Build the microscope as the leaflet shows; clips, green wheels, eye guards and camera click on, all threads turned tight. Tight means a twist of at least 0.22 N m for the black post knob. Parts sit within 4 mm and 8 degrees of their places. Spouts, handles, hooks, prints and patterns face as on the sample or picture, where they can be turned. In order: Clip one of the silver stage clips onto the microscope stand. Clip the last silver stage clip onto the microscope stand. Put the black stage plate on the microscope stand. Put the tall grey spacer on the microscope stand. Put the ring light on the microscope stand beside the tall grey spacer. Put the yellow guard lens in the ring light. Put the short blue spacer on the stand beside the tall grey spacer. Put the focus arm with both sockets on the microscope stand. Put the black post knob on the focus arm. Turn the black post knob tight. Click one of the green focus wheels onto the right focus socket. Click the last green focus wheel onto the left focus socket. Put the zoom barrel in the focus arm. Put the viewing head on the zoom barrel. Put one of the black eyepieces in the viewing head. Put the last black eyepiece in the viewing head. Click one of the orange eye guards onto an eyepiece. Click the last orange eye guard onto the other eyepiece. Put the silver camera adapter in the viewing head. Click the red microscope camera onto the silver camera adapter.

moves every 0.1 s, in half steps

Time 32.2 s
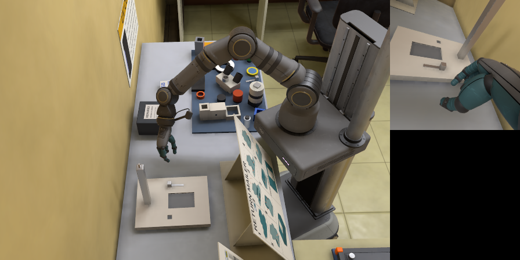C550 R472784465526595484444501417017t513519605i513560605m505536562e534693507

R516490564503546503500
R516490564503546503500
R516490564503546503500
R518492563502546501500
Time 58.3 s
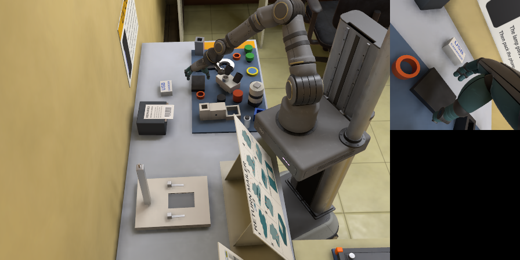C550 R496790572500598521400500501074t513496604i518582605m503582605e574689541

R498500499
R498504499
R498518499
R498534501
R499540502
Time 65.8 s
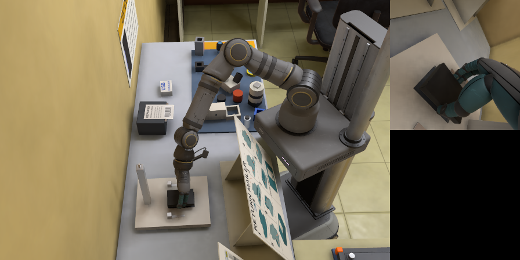C550 R482792426479598500504500400053t512507604i518571605m503572605e528701503

hold
hold
R500500500496500501500
R500502500494502500500t503524497
R501506502494502500500
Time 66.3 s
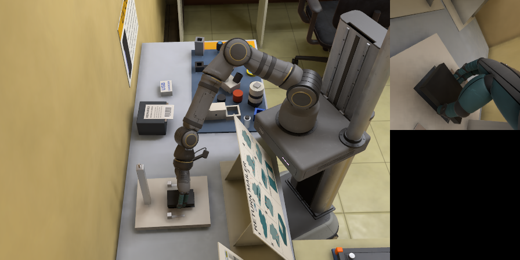C550 R482792426479598497503498400053t512507604i518571605m503572605e528702504

R501506502494502500500
R501508502
R501508502
R503508503
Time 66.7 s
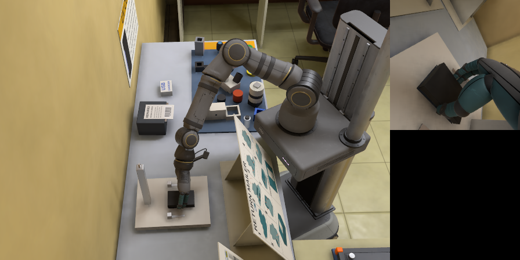C550 R482794426479598495503496400053t512507604i518571605m503572605e527704506

R506504507
R506500507502500499500
R503500503503500497500
R499502498505500496500
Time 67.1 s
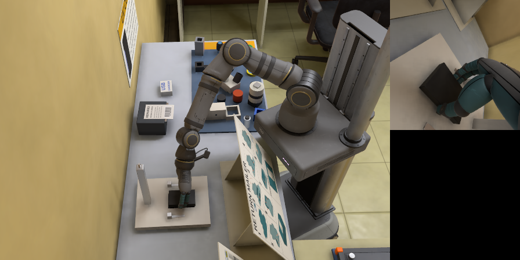C550 R483794427480598497503497400053t512507604i518571605m503572605e528704506

R497504497507500496500
R497504497
R496506495
hold
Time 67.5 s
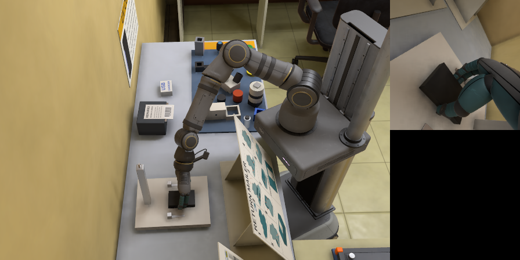C550 R483794426481598499503500400053t512506604i518571605m503572605e527703503

hold
R498506499
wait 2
R498500501
R498494501
R498490501
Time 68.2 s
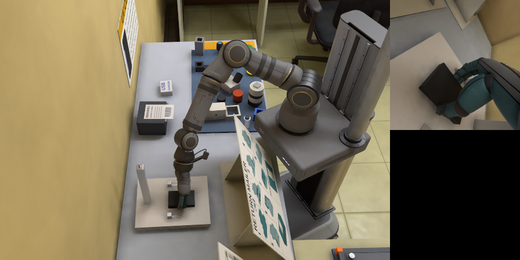C550 R483794426481598500503500400053t513506604i518571605m503572605e527703503

R499486498
hold
R500494500
hold
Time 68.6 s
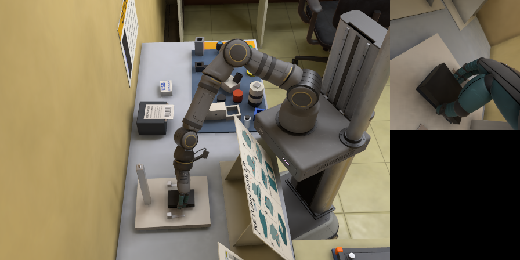C550 R482793426481598499503500400053t513506604i518571605m503572605e528702503

hold
R500500500499498498500
R500500500494498495500
R500502500494498493500
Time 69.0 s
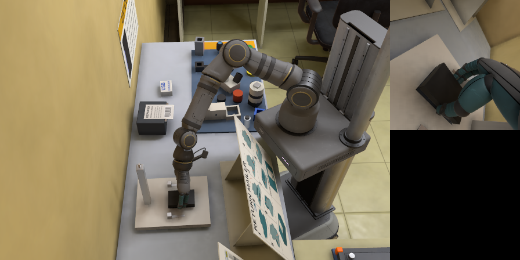C550 R482793426483598498504498400053t513506604i518571605m503572605e527703504

R500506500494498495500
R500508500
R495504506
R492500509
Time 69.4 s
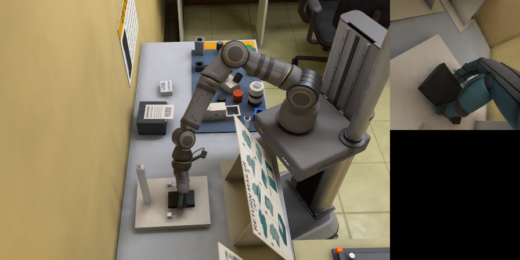C550 R482794426484599496505497400053t513506604i518571605m503572605e526706506

R492500509502500501500
R495502504505500503500
R499504502506500505500
R500504500506502507500
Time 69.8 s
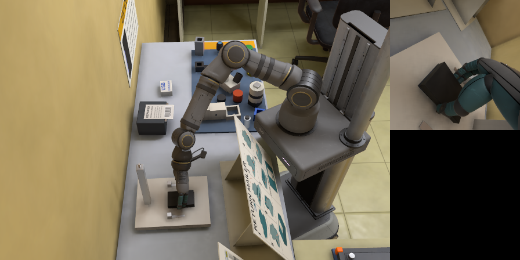C550 R482794426483598498505499400053t513508605i518572605m504573605e527705505

R502506499506502505500
R503506497
hold
hold
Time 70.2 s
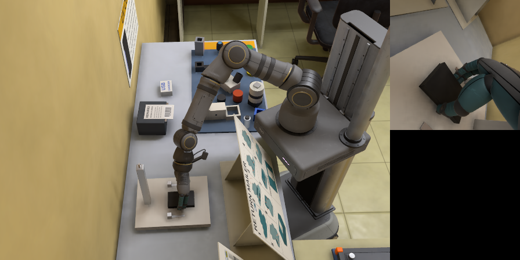C550 R482795426481598500504501400053t513507605i518572605m504573605e527704503

R502498499
R502492499
R500486500
R500484500
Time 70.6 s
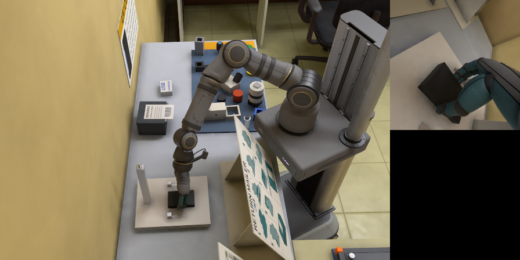C550 R482793426481598500504501400053t513507605i518572605m504573605e527703503

hold
hold
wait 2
R500500500501498502500
R500502500
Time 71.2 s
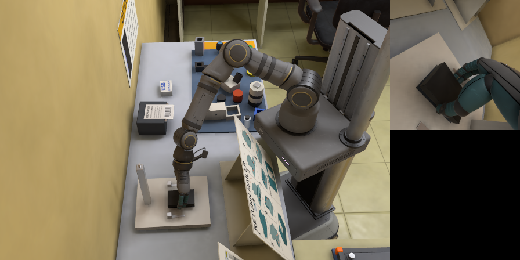C550 R482793426481598500504501400053t513507605i518572605m504573605e528702503

R502504499501498502500
R502504501501498502500
R501504502
R501506502
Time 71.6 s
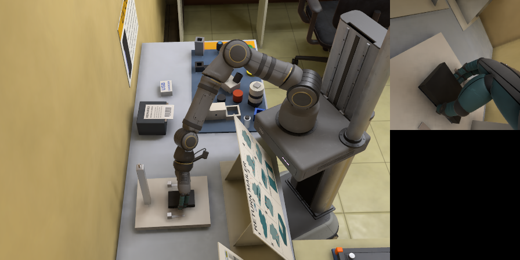C550 R482794426479598501506502400053t513507605i518572605m504573605e527702503

R498508501
R500508500
hold
hold
R498502501
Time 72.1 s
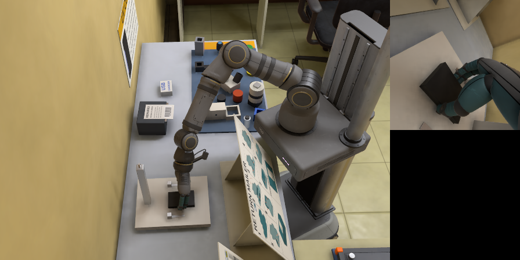C550 R482795426479598500506501400053t513507605i518572605m503573605e527703503

hold
R498504501499500504500
R500506500500500508500
R501506502500500508500
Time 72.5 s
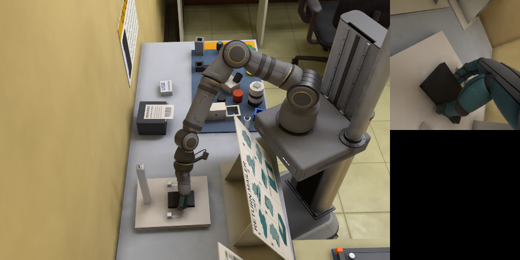C550 R482795426477597499506501400053t513507605i518572605m503573605e527703503

hold
hold
hold
R500502500503500497500
R500500500503500495500t501517498i500488499m500494500
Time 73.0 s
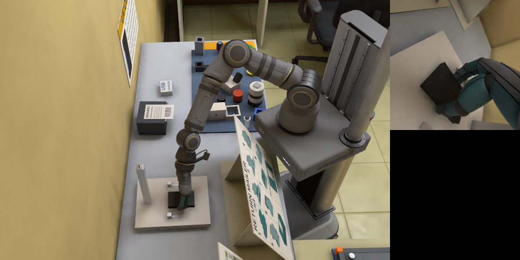C550 R482795426476597499506501400053t513507605i517572605m503573605e527703503

Rt500506500i500496500m500498500
Rt500499500i500501500m500501500
Rt500499500m500502500
Rt500499500i500502500m500502500
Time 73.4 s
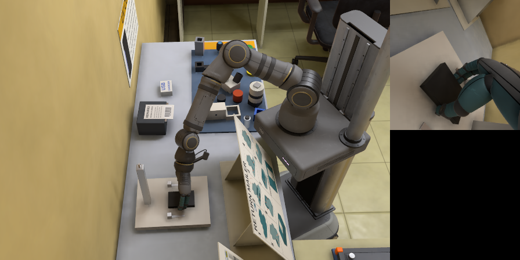C550 R482795426477597500506501400056t513505605i517573605m503574605e527703503

Rt500498500i500503500m500503500
Rt500494500i500506500m500506500
Rt500493500i501509500
Rt500495500i501508500m500503500
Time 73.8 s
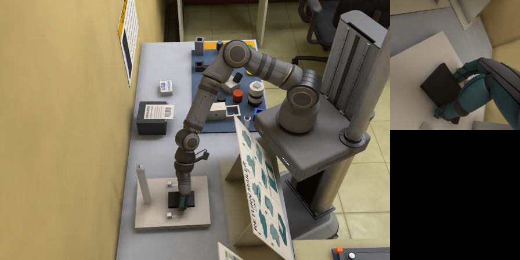C550 R482795426477597500506501400066t513500605i517579605m503579606e527703503

Rt500498500i501506500
Ri500502500
Rt500501500i500497500
Ri500495500
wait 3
Ri500499501
hold
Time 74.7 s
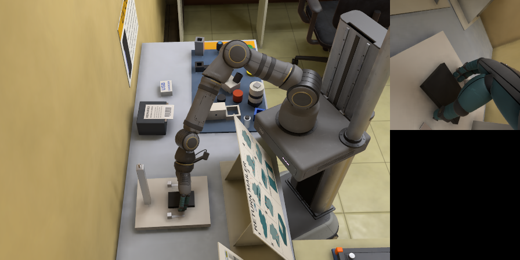C550 R482795426477597500506501400068t513499605i518580605m503580606e527703503

hold
R500502500
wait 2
R502488501i500499500
R505474503500502500500
R500466515501506502500
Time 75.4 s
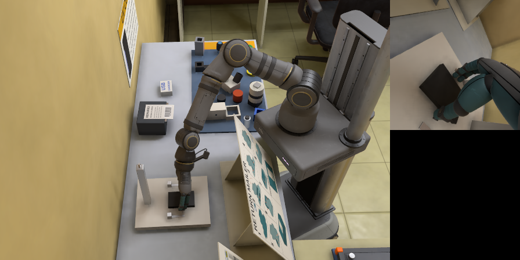C550 R483793426477597500506501400068t513499605i518579606m503580606e528701503

R493466533501510502500t500502500m500498500
R481468564501518504500t500505500i500497500m500496500
R471468587500526506500m500496500
R465468608501532510500t500504500m500495500
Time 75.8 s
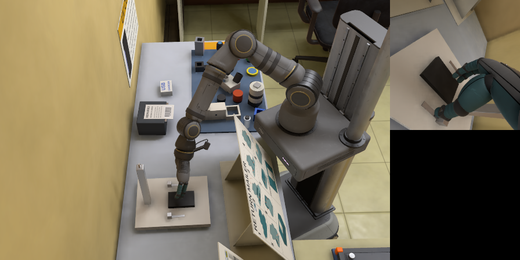C550 R480787436475597503496502400062t513503605i518577606m503577606e533695508

R464470621501536510500t500503500i500497500
R468472626503536510500i500501500m500500499
R470476627503536510500t500509500i500496500m500498500
R473478629503536510500t499501500i500498500m500499500
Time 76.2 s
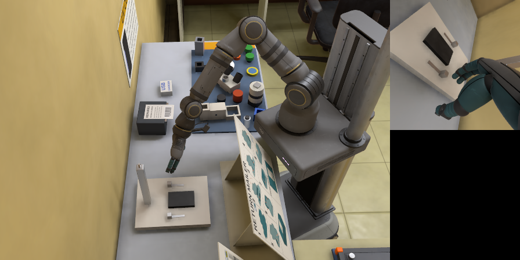C550 R475782455471595508476501403057t513505605i518575606m503574605e542689517

R474480628503536510500t500507500i500496500m500496500
R477478629505536509500t500496500i500500499m500499500
R481478630505534509500t500497500m500501500
R484478632507534509500i500501500
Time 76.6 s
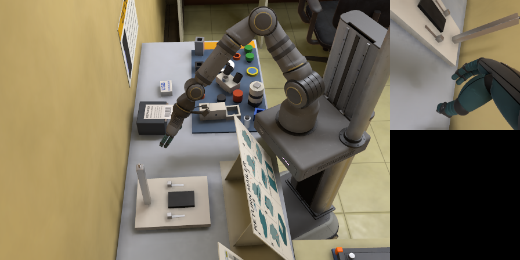C550 R470778478468593517455501411051t513509605i518572605m503572605e551685523

R488480631507534509500m500501500
R492480629507534509500
R496482630506534507500
R498486632506534507500
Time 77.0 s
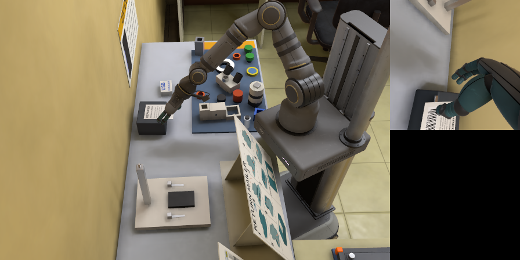C550 R468775502468591527437501422055t513506605i518573606m503573605e558682527

R501490633506534507500
R505496632509534508500
R509498633508534506500
R510498630508534506500
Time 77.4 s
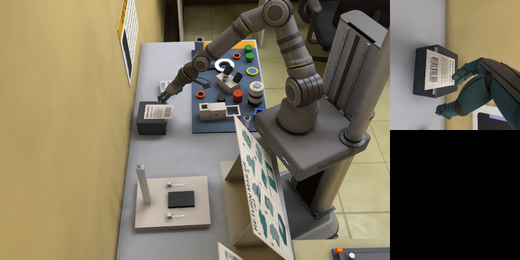C550 R469773530471588538421501439055t513506605i518573606m503573605e563682529

R514498629508532506500
R519500630510532505500
R523500631509532504500
R527500630509534504500
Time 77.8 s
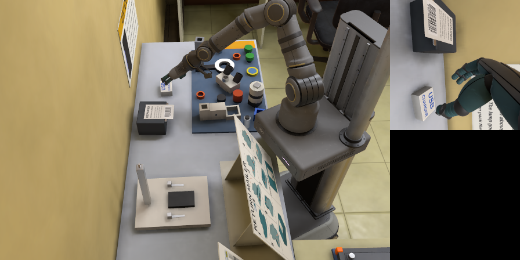C550 R472773551476585547411500454055t513506605i518573606m503573605e565682531

R529500629509534504500
R532500626509534504500
R536500625509532502500
R540500624509532502500
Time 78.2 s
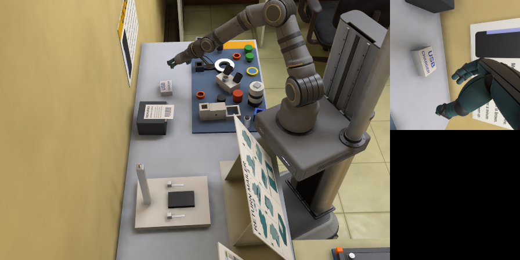C550 R478773575485582555404500474055t513506605i518573606m503573605e565684533

R542498625511532501500
R544498625511534501500
R548498622511534501500
R550500615511532501500
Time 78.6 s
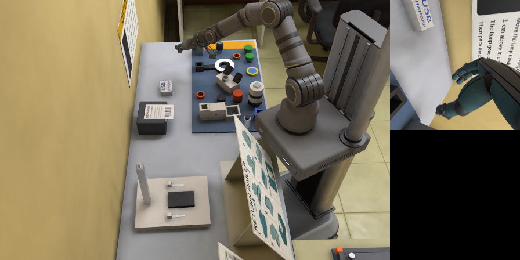C550 R487773600498578562400500496055t513506605i518573606m503573605e563687535

R550500608510530499500
R544502594508526500500
R536506575506522500500
R525514549
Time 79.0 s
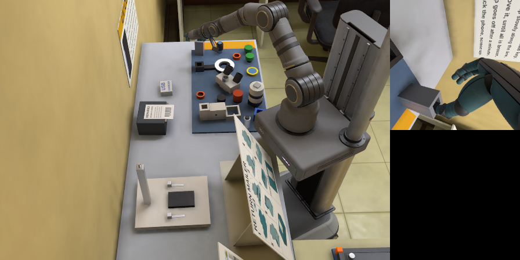C550 R496773618509575565401500513055t513506605i518573606m503573605e560692537

R512520528504506499500
R503516512
R499508502
R499502498500500500500
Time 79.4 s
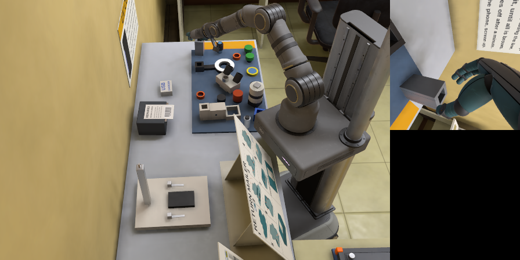C550 R497776622511574566401500516055t513506605i518573606m503573605e559694539

R499500498
hold
R500500500
R500512506
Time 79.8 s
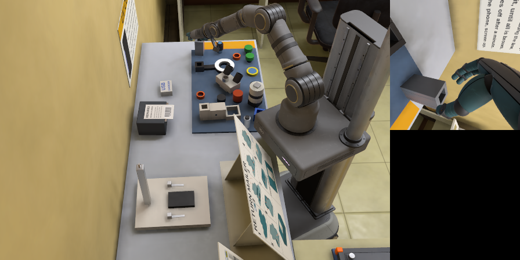C550 R497776622510575566401500516055t513506605i518573606m503573605e559695539

R501528512
R501540518
R502544520
R501538516
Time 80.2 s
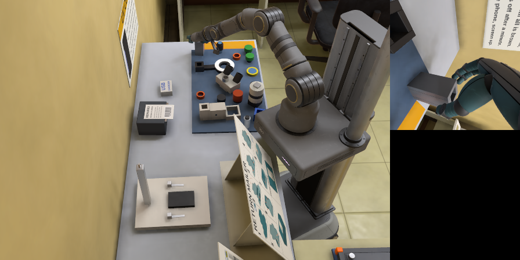C550 R498782625511575566401500516055t513506605i518573606m503573605e558700542

R501528512
R502516506
hold
hold
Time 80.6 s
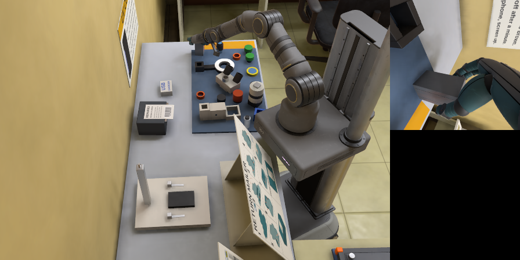C550 R498786627510575566401500516055t513506605i518573606m503573605e559703544

Rt500502500i500498500m500497500
Rt500504500i500496500m500495500
Rm500495500
Rt500504500i500496500m500495500
Rt500504500i500496500m500495500
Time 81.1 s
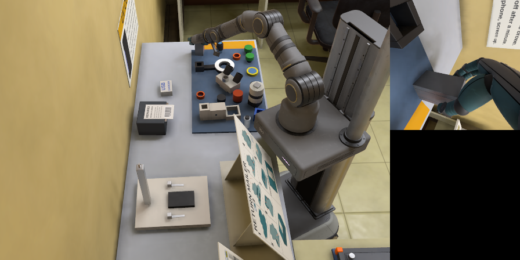C550 R498786627510575566401500516047t513509605i518569606m503568605e559703544

Rt500504500i500496500m500495500
Rt500504500i500495500m500495500
Rt500504500i500495500m500495500
Rt500504500i500494500m500499500
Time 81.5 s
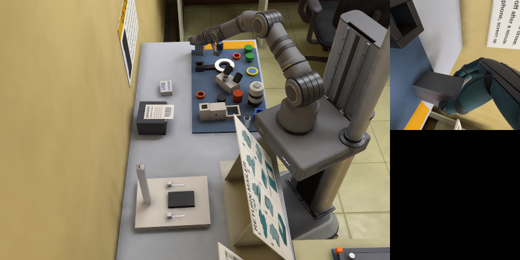C550 R498786627510575566401500516038t513513605i518564606m503563606e559703544

Rt500499500i500494500
Rt500505499i500496499m500498499
Rt501515497i500492498m500494498
Rt502525494i500487496m500492497
Rt502525494i499486496m500492498
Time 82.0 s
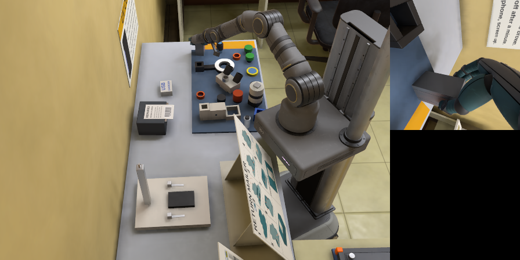C550 R498786627510575566401500516035t513514604i518561605m503562605e559703544

Ri499485496m500491498
hold
hold
hold
hold
